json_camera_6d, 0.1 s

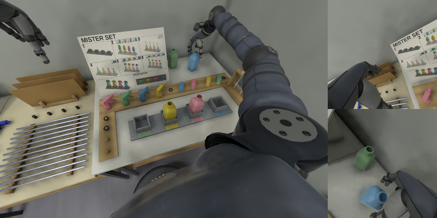R 199 -351 736, 11 69 72, -51 -58 64, 79, tips 15 0 124, 24 95 126, 6 94 125, -10 41 66, -22 39 59. L -369 -182 356, 0 56 83, 52 71 -48, 96, tips 15 12 123, 21 -106 124, 4 -106 125, -13 -107 122, -28 -104 102. Base. Head -31 56. Camera 528, 0 -56 -83
{"right": {"position": [0.199, -0.351, 0.736], "rotation": [-0.854, 0.433, -0.289, -0.509, -0.581, 0.635], "gripper": 0.079, "thumb": [0.015, 0.000, 0.124], "index": [0.024, 0.095, 0.126], "middle": [0.006, 0.094, 0.125], "ring": [-0.010, 0.041, 0.066], "little": [-0.022, 0.039, 0.059]}, "left": {"position": [-0.369, -0.182, 0.356], "rotation": [0.854, -0.433, 0.290, 0.521, 0.709, -0.476], "gripper": 0.096, "thumb": [0.015, 0.012, 0.123], "index": [0.021, -0.106, 0.124], "middle": [0.004, -0.106, 0.125], "ring": [-0.013, -0.107, 0.122], "little": [-0.028, -0.104, 0.102]}, "base": [0.000, 0.000, 0.000], "head": [-0.547, 0.980]}

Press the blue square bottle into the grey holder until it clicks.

{"right": {"position": [0.198, -0.336, 0.755], "rotation": [-0.859, 0.426, -0.285, -0.502, -0.585, 0.638], "gripper": 0.070, "thumb": [0.015, 0.006, 0.124], "index": [0.024, 0.092, 0.126], "middle": [0.006, 0.089, 0.125], "ring": [-0.010, 0.041, 0.065], "little": [-0.021, 0.039, 0.059]}, "left": {"position": [-0.369, -0.182, 0.356], "rotation": [0.853, -0.433, 0.290, 0.521, 0.709, -0.476], "gripper": 0.096, "thumb": [0.015, 0.012, 0.123], "index": [0.021, -0.106, 0.124], "middle": [0.004, -0.106, 0.125], "ring": [-0.013, -0.107, 0.122], "little": [-0.028, -0.104, 0.102]}, "base": [0.000, 0.000, 0.000], "head": [-0.547, 0.979]}
